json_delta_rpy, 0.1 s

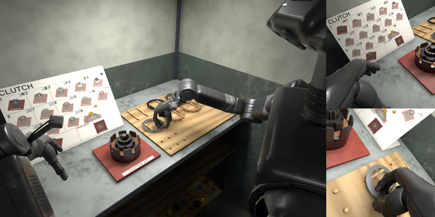R 506 -304 784, -3 -1 -100, 99 11 -4, 19, tips 15 30 124, 23 64 126, 6 63 124, -10 40 66, -21 39 60. L 593 147 901, -17 -30 -94, -87 49 0, 96, tips 15 12 123, 21 -106 124, 4 -106 125, -13 -107 122, -28 -104 102. Base. Camera 132 371 1349, 41 -74 -52, -87 -50 2

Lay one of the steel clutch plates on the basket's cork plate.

{"right": {"position": {"x": -0.7, "y": 2.4, "z": -0.1}, "rotation": {"roll": 0.0, "pitch": -0.1, "yaw": -1.4}, "grip": 0.21}}
